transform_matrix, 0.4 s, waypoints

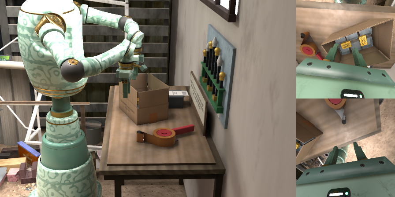R 383 -284 1061, 1 1 -100, -12 -99 -1, 48. L 409 -27 1060, 0 0 -100, 12 99 0, 47. Base. Camera 495 -1877 1693, -1 92 -38, 100 2 2
right matrix: 0.992 -0.122 0.007 0.383 -0.122 -0.992 0.005 -0.284 0.006 -0.006 -1.000 1.061; gripper: 0.048
left matrix: -0.993 0.117 0.001 0.409 0.117 0.993 0.002 -0.027 -0.001 0.002 -1.000 1.060; gripper: 0.047
base: 0.000 0.000 0.000

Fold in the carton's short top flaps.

right matrix: 0.993 -0.122 0.008 0.383 -0.122 -0.993 0.009 -0.284 0.007 -0.010 -1.000 1.062
left matrix: -0.993 0.117 0.002 0.408 0.117 0.993 0.002 -0.027 -0.002 0.002 -1.000 1.060
base: 0.004 -0.028 0.246
